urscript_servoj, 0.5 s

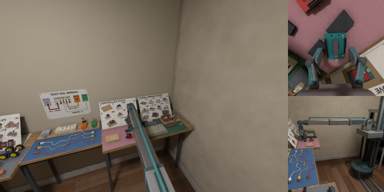R joints 5 89 296 285 0 -92 39, 1073 -93 835, -6 0 -100, 70 72 -4, 68. Torso joints 596. Base. Camera 42 138 1623, 87 -32 -38, -34 -94 0
servoj([0.0899, 1.5476, 0.296, 0.285, -0.0022, -1.6055, 0.6801])
rq_move(74)
set_torso([0.596])
set_base([0.000, 0.000, 0.0000])

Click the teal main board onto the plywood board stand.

servoj([0.0902, 1.5382, 0.296, 0.284, -0.0017, -1.5948, 0.6885])
rq_move(149)
